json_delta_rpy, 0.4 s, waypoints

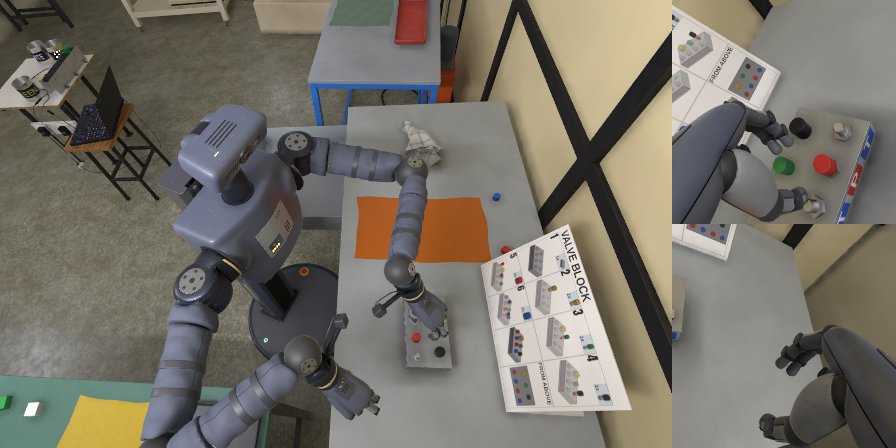R 469 -260 1040, 0 0 -100, 99 -16 0, 50, tips 15 14 124, 24 79 125, 7 79 125, -10 40 66, -22 39 60. L 559 -31 966, 1 0 -100, -96 28 -1, 44, tips 15 -17 125, 24 -76 126, 6 -76 125, -10 -40 64, -21 -39 58. Base. Camera 535 -314 1919, -30 43 -85, 89 44 -10

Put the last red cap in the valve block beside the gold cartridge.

{"right": {"position": {"x": 0.1, "y": 1.1, "z": 0.0}, "rotation": {"roll": -0.1, "pitch": 0.0, "yaw": 0.0}, "thumb": {"thumb_x": 0.1, "thumb_y": 0.6, "thumb_z": 0.0}, "index": {"index_x": 0.0, "index_y": 0.3, "index_z": 0.0}, "middle": {"middle_x": 0.0, "middle_y": 0.1, "middle_z": 0.0}, "ring": {"ring_x": 0.0, "ring_y": 0.1, "ring_z": 0.6}, "little": {"little_x": 0.2, "little_y": 0.0, "little_z": 0.0}}, "left": {"position": {"x": 34.6, "y": 144.7, "z": -1.3}, "rotation": {"roll": -0.4, "pitch": 0.5, "yaw": 8.4}, "grip": 0.48, "thumb": {"thumb_x": 0.0, "thumb_y": -0.1, "thumb_z": 0.0}, "index": {"index_x": 0.3, "index_y": -0.9, "index_z": 0.0}, "middle": {"middle_x": 0.0, "middle_y": -1.2, "middle_z": 0.0}, "ring": {"ring_x": 0.0, "ring_y": 0.4, "ring_z": 1.2}, "little": {"little_x": -0.2, "little_y": -0.2, "little_z": 1.4}}}
